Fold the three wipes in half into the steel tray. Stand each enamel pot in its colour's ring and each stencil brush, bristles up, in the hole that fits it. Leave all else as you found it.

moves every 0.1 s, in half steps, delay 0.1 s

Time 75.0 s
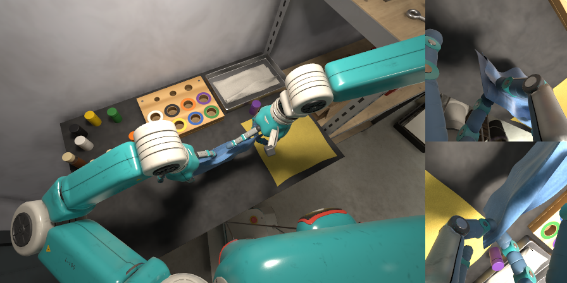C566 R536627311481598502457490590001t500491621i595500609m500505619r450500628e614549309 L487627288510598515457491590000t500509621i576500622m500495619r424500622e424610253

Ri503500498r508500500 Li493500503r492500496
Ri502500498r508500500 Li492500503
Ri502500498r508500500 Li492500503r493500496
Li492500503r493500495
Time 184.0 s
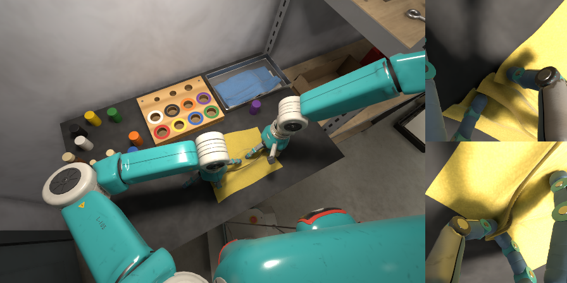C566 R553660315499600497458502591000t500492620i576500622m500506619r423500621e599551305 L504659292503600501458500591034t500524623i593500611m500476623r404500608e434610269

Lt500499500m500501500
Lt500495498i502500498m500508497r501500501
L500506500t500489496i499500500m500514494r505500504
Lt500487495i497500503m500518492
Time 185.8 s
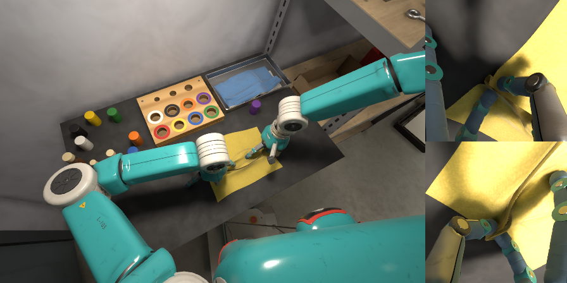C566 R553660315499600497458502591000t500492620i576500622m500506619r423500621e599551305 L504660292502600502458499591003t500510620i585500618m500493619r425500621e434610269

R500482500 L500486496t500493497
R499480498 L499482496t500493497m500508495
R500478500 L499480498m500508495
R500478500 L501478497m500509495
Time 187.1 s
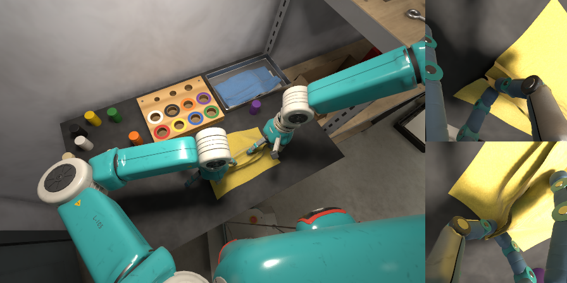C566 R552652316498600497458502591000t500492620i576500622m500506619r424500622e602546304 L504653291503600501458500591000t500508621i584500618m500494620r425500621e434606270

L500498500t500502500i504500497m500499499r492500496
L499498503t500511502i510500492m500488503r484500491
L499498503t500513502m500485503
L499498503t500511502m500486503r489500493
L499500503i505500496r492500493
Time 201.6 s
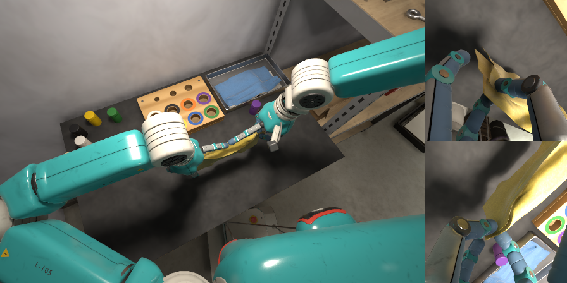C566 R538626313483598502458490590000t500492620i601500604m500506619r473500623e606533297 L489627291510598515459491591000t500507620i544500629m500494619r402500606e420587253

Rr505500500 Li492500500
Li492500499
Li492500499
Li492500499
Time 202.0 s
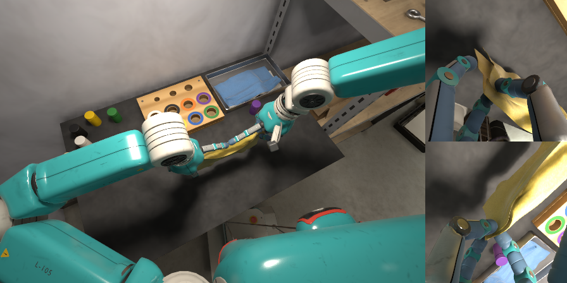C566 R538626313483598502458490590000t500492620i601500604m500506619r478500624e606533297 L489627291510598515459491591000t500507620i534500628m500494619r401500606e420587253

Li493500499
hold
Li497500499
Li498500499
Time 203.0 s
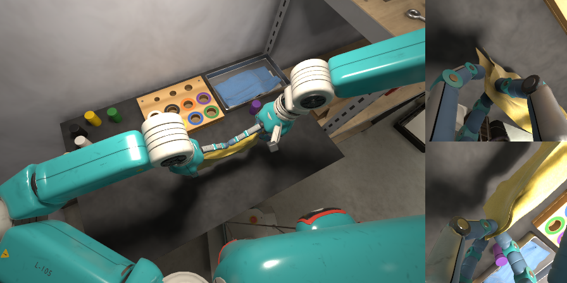C566 R538626313483598502458491590000t500492620i601500604m500506619r478500623e611540303 L489627291510598515459491591000t500507620i525500625m500494619r401500606e420587253

Re531562542 Li498500499
Re527568539 Li498500499
R500496500501500502500e524572536 Li498500499
Re521578533
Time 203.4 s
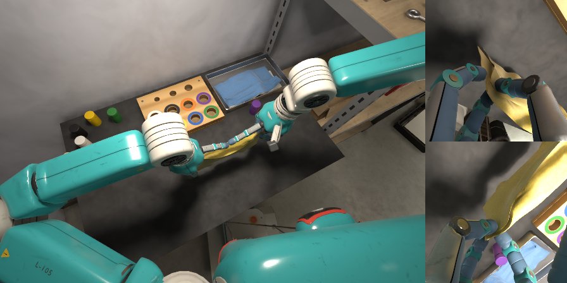C566 R538626313483598502458491590000t500492620i601500604m500506619r478500623e617554312 L489627291510598515459491591000t500507620i523500624m500494619r401500606e420587253

Re512582527 Li499500499
R499498498e506584521
Re502588516
Re497588510
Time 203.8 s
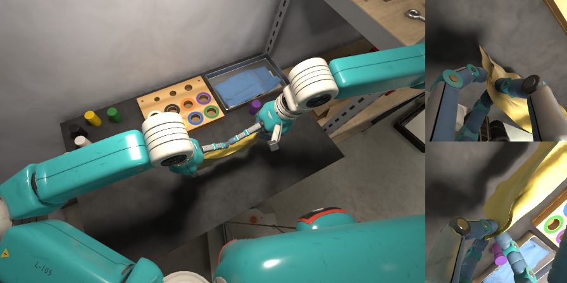C566 R538626313482598502458490590000t500492620i601500604m500506619r478500623e619573317 L489627291510598515459491591000t500507620i521500623m500494619r401500606e420587253

Re491596504
R500496500e484590497
R498496505503502501500e485564495 L497496503503500501500
R492492514505502502500e488524496 L492490512505500502500
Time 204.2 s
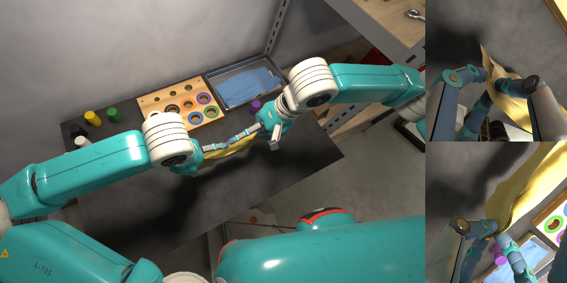C566 R538626314482598502458491590000t500492620i601500604m500506619r478500623e617591317 L489627291510598515459490591000t500507620i521500623m500494619r401500606e420587252

R485488523509500501500 L485486523510500505500
R476486533511500502500 L480484533515500507500
R471484543514502503500 L474480544519500510500
R470482550517502504500 L470478552523500511500
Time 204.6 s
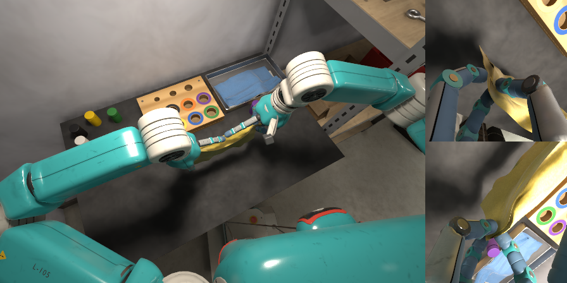C566 R533623322481598511460482590000t500492620i601500604m500506619r478500623e613588316 L485624299505597525460479589000t500507620i521500623m500494619r401500606e420586252

R468482552517500504500 L470478552524498512500
R466484551517500504500 L470482550524498512500
R468486551517502504500 L470486552524500512500
R470490550517502504500 L470490552524500512500
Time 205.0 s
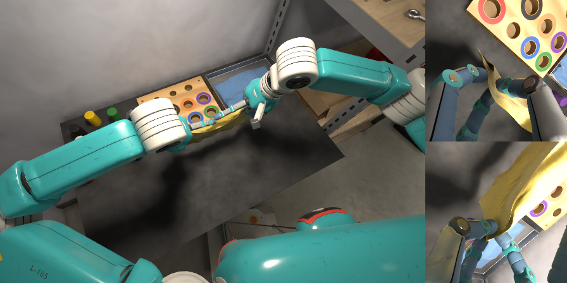C566 R527621332478595521461472588000t500493620i601500604m500506619r478500623e608585315 L478621310497592540462462584000t500507620i521500623m500494619r402500607e420585251

R472494551514502503500 L475494552521500509500
R477496553511502500500 L480496555515500505500
R486496559510502498500 L484498561512500504500e506506517
R491498563509502496500 L493498567512500504500e513510529
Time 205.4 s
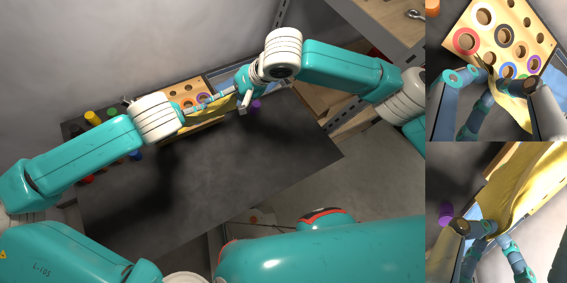C566 R521620347478592531463463585000t500493620i601500603m500506619r478500623e602583313 L472620325491585553465448578000t500507620i521500623m500494619r402500607e420587254

R500498568509502496500 L500496568512500504500
R505498571509502496500 L505494571512500504500
R510496571510502498500 L510494573512500504500
R515498569510504498500 L514496572512500504500
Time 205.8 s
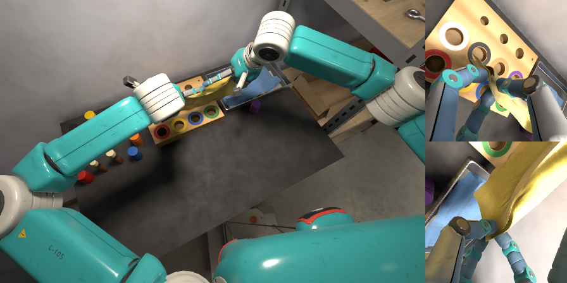C566 R522620361480591536463459583000t500493620i602500603m500506619r478500623e597581311 L473620339489580559467441574000t500507620i521500623m500494619r403500607e425591263

R521496569509504496500 L519498568510500505500
R525496566509502496500 L524498564510500505500
R526496559510502498500 L528498558510500503500
R528496553510502498500 L530496551510500503500
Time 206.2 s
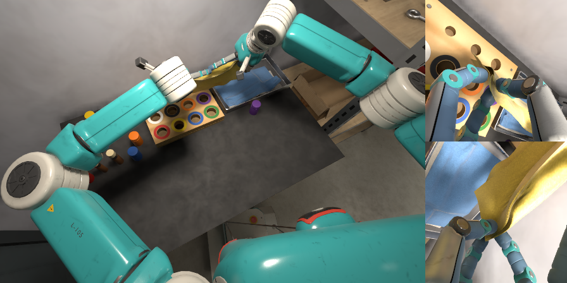C566 R527620376483589543464454581000t500493620i601500603m500506619r478500623e593580309 L477620354487575565469435569000t500507620i521500623m500494619r402500606e433594273

R533496548512502498500 L534498545510500503500
R539498547512504498500 L540498545508498504500
R549500550511504500500 L549500546505498502500
R555502550511502500500 L554500546505498502500
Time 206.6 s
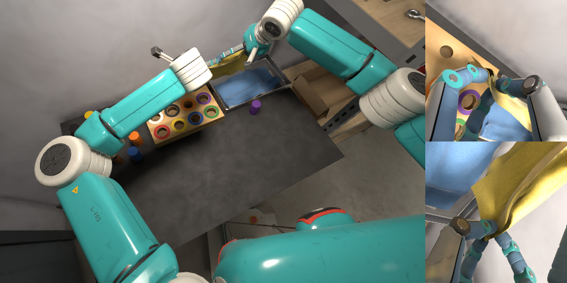C566 R535620387485585550465448578000t500493620i601500603m500506619r478500623e596580310 L485620365484571569470430565000t500507620i521500623m500494619r402500606e443596282

R558502547512502498500 L555502545505498502500
R558502547512502498500 L557504545505498502500
R554506546511502500500e530504512 L554506542505500502500
R551508545511502500500 L551506541505500502500
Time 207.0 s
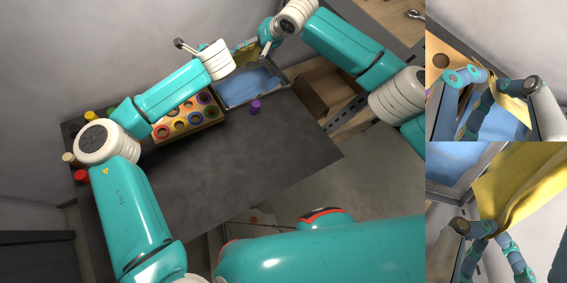C566 R548622398487581557465442574000t500493620i601500603m500506619r478500623e604582314 L497622375482568571471428563000t500507620i521500623m500494619r402500606e456597291

R545508541512502498500 L544508539505498502500
R537512537510504498500 L537512535504498500500
R525518533513504501500 L526518531504498500500
R514526525517502504500 L516528526
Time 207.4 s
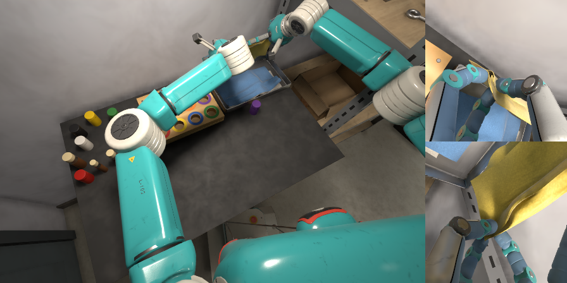C566 R557624407489576564467437570000t500493620i601500603m500506619r478500623e606585314 L507625384481566573471425560000t500507620i521500623m500494619r402500606e467598295

R510530520514502503500 L510530520
R505526513510502503500 L505524513
R500516504507500502500 L500516506
hold
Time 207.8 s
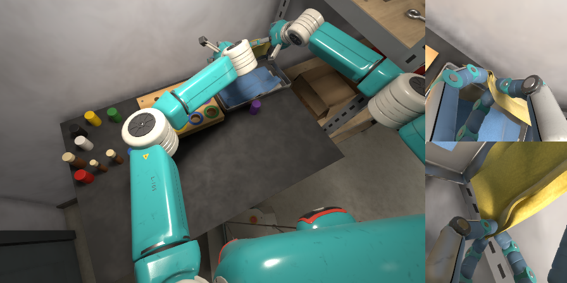C566 R559631412488570571469430564000t500493620i601500603m500506619r478500623e607590314 L508631389480565573471425559000t500507620i521500623m500494619r402500606e471600296

R502498499
hold
hold
hold
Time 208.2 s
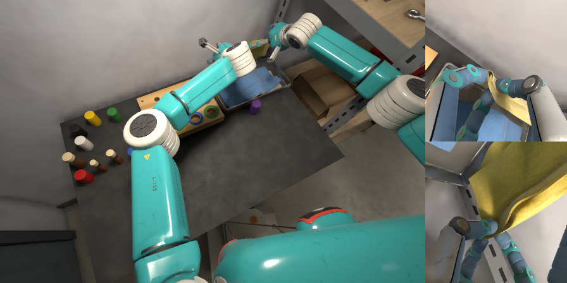C566 R559631412487569571469429563000t500493620i601500603m500506619r478500623e607590314 L508632389480565573471425559000t500507620i521500623m500494619r402500606e471600296

hold
R501494497 L501496497
hold
hold
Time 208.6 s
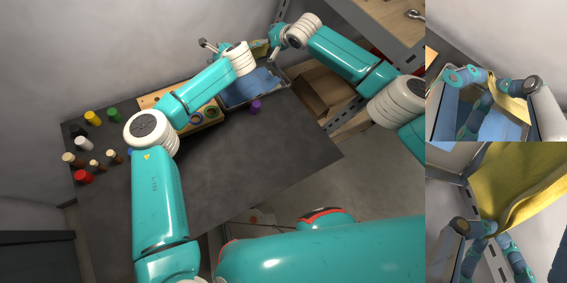C566 R559631412487569571469429563000t500493620i601500603m500506619r478500623e607590315 L508632389480565573471425559000t500507620i521500623m500494619r402500606e471600296

hold
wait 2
Re501488502
Re501480502 L499496498
Re498480501
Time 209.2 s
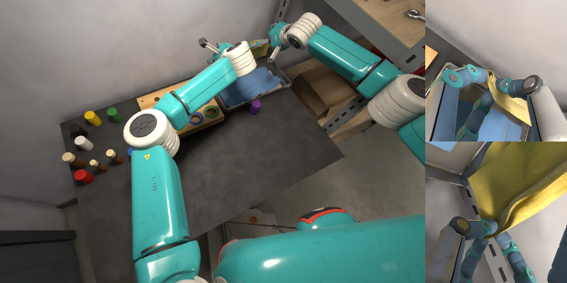C566 R559631412488569571469429563000t500493620i601500603m500506619r478500623e607587315 L508632389480565573471425559000t500507620i521500623m500494619r402500606e471600296

R499498498e493482498
R501498497e496484500
Re497484499
hold
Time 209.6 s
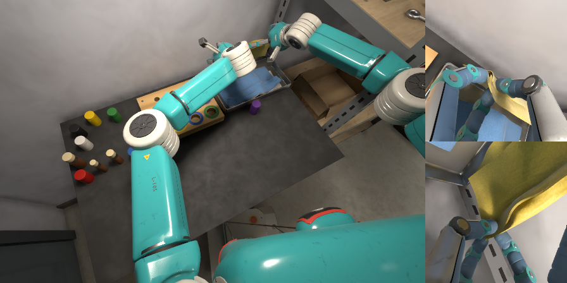C566 R559631412488569571469429563000t500493620i601500603m500506619r478500623e606583315 L508631389480565573471425559000t500507620i521500623m500494619r402500606e471600296

Re492484496
R501500497
Re494488496
R500498496498500501500
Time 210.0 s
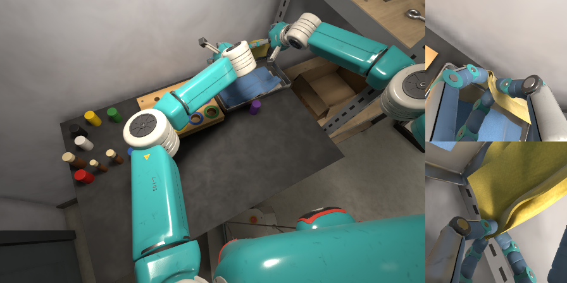C566 R559631412487569571469429563000t500493620i601500603m500506619r478500623e605581314 L508631389480565573471425559000t500507620i521500623m500494619r402500606e471600296

R499494498
hold
hold
hold
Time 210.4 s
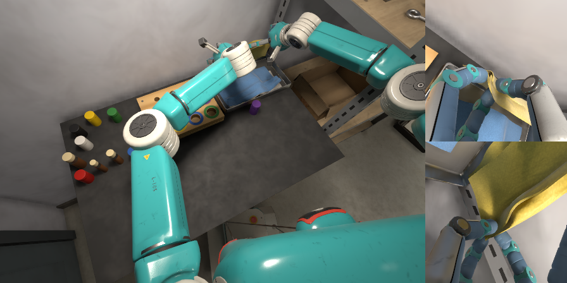C566 R559631412487569571469429563000t500493620i601500603m500506619r478500623e604581314 L508632389480565573471425559000t500507620i521500623m500494619r402500606e471600296

hold
hold
hold
R501498497
R501500497 L501500497
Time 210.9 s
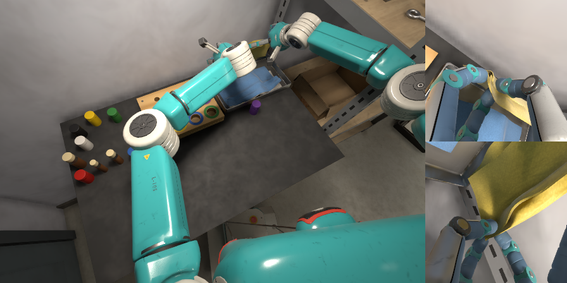C566 R559631412487569571469429564000t500493620i601500603m500506619r478500623e605581314 L508631389480565573471425559000t500507620i521500623m500494619r402500606e471600296

R500504496497500499500 L502504495498500501500
R502506495 L502506495
R502506495497500497500 L502506495498498501500
R502506495497500497500 L502506495497498499500
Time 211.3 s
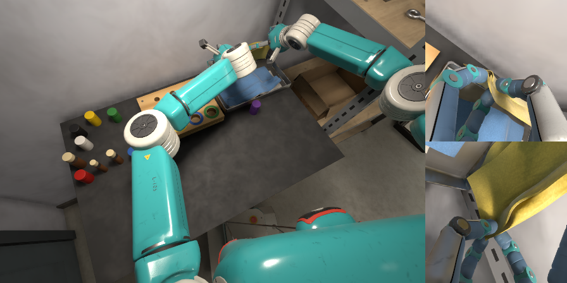C566 R559633411488571569468431565000t500493620i601500603m500506619r478500623e604582314 L509634388480566572471426560000t500507620i521500623m500494619r402500606e471601296

R500508494496500500500 L502506495
R502508495496500500500 L500506496498498501500
R502508495497500497500 L502506495
R502506495497500497500 L502506495498498501500
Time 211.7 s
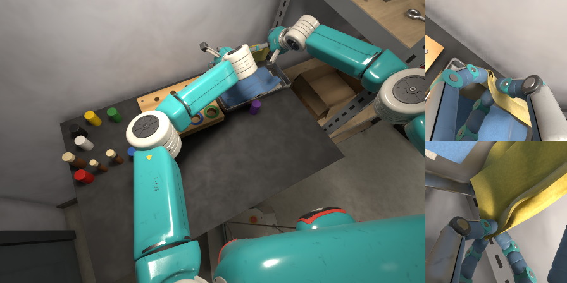C566 R559636410489573567467434567000t500493620i601500603m500506619r478500623e602584313 L509636387479567571470427561000t500507620i521500623m500494619r402500606e472602296

R502506493497500497500 L502506495
R502506493497500499500 L502506495496500501500
R502506493497500499500 L504506494496500501500
R504506494497500497500 L504506494497498499500
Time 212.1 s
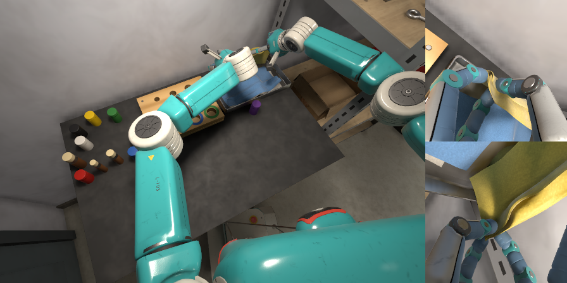C566 R560638409490575565466436569000t500493620i601500603m500506619r478500623e602585313 L510638387478569569470428562000t500507620i521500623m500494619r402500606e473602296

R504506494495500498500 L502506495497498499500
R502508493 L502506495
R502508493497500499500 L504506492496498501500
R504506494497500497500 L504508492496498500500
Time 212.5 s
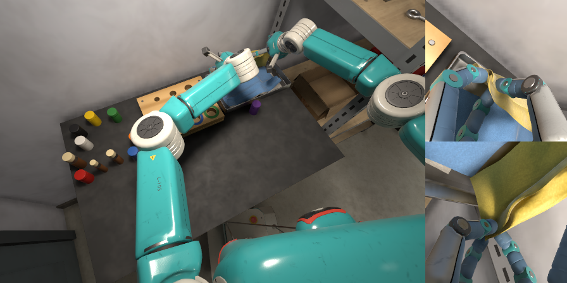C566 R560640408491577563465438571000t500493620i601500603m500506619r478500623e601587313 L510640385477571567469430564000t500507620i521500623m500494619r402500606e474603296

R504506492 L502506495496500500500
R502504493497500499500 L502506493496500500500
R504504494496500500500 L504504492
R504506492495500498500 L504506492497498499500
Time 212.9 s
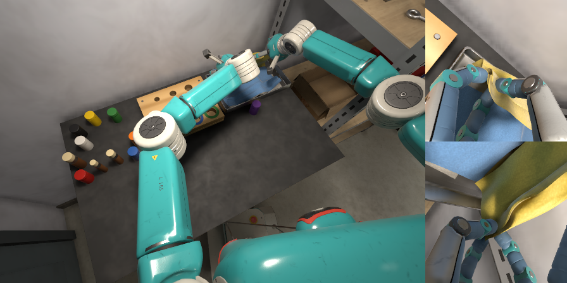C566 R561642407492579561465441572000t500493620i601500603m500506619r478500623e601588312 L511642384477572565469431565000t500507620i521500623m500494619r402500606e475604296

R504504492 L504506492496498500500
R504506492497500499500 L504506492496498500500
R505504492497500499500 L504506492
R503506490495500498500 L504506492496498500500
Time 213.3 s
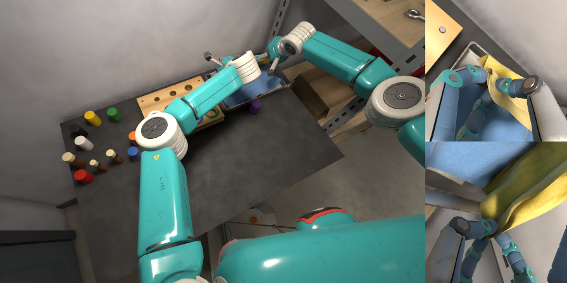C566 R562644406493580559464443574000t500493620i601500603m500506619r478500623e602588313 L511644383477574563467433567000t500507620i521500623m500494619r402500606e475604296

R504504492 L505504492
R503506490495500498500 L505504492496500500500
R506502493495500498500 L503506490496500500500
R503506490495500498500 L504504492495498498500
